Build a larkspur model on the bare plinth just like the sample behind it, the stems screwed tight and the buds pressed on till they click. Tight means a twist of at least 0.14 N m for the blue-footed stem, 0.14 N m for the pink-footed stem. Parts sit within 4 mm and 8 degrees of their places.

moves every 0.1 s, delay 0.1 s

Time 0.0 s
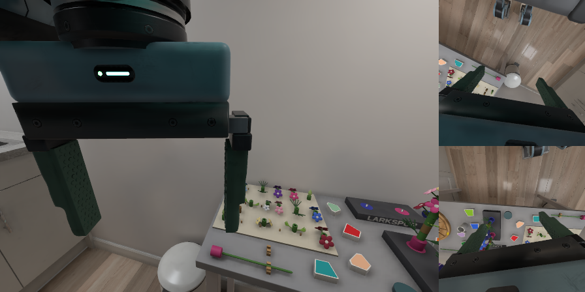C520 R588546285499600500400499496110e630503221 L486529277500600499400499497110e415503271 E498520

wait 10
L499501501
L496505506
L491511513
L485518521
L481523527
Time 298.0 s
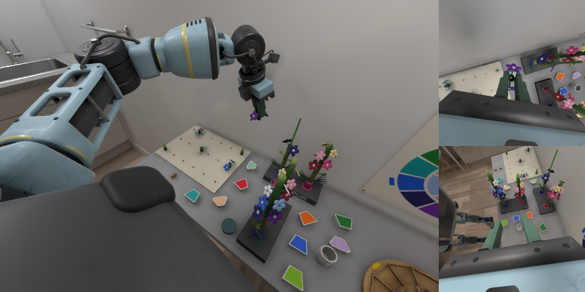C543 R575551275445573540561501580042e618545186 L536570366532594513537500407013e442527344 E544542

L526467476500512500500
L522472479500510500500
L516480485500507500500
L510487490500504500500
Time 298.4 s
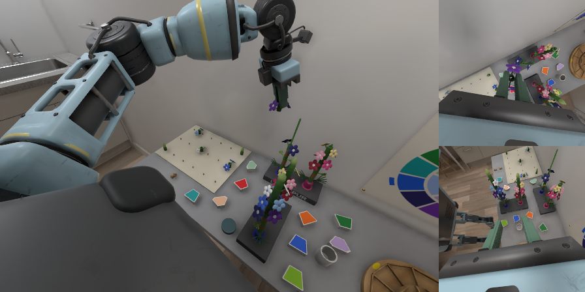C542 R575551275445573540561501580042e618545186 L545558357533594508522500403013e451522343 E544542

L505493496
L501498499499501500500
hold
L500501500500500500500
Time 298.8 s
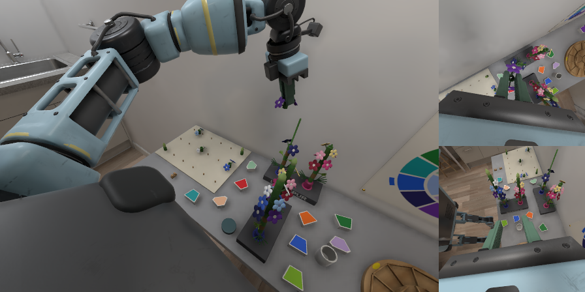C543 R575551275445573540561501580042e618545186 L546556356534594506520499402013e453521343 E544542

L502500499
L508501495
L516502491
L522504488
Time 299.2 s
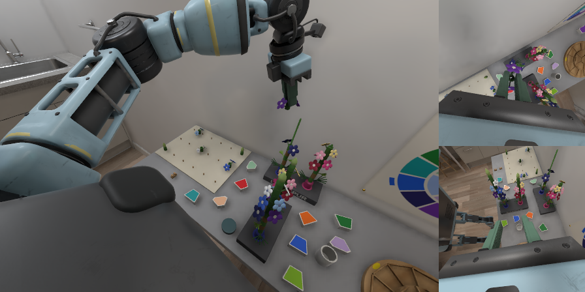C543 R575551275445573540561501580042e618545186 L550557354534594507520500402013e456521342 E544542

L523505488
L516507491501501499500
L508509495
L503511498
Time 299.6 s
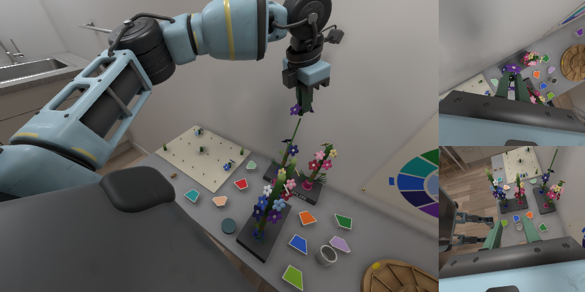C542 R575551275445573540561501580042e618545186 L557560350534594507520500402013e462521341 E544542

L501513500
L500518500
L500525500e497506502
L500533500e497509503
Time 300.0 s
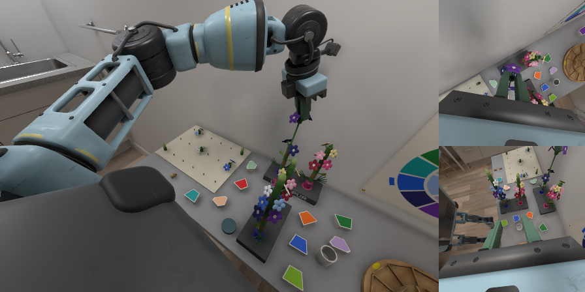C542 R575551275445573541561501580042e618545186 L557568350534594507520500402013e461524342 E544542

L500536500e499515504
L500535500
L500531501
L500520500
